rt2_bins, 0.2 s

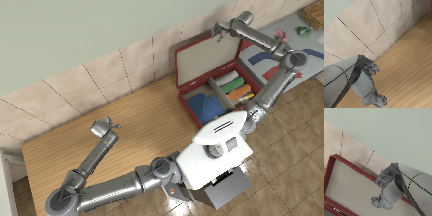R 658 -513 592, 1 10 -100, 100 0 1, 38, tips 14 24 134, 25 78 135, 7 78 135, -11 78 132. L 482 376 410, -20 3 -98, -97 14 21, 74, tips 11 -6 134, 24 -96 135, 7 -96 135, -11 -96 131. Base. Camera 57 256 1459, 34 -20 -92, -49 -87 1

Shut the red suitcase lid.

0 148 105 129 132 128 128 161 128 128 128 128 128 128 128 128 128 128 128 128 128 128 128 128 128 128 74 128 128 128 128 128 128 128 128 128 128 128 128 128 128 128
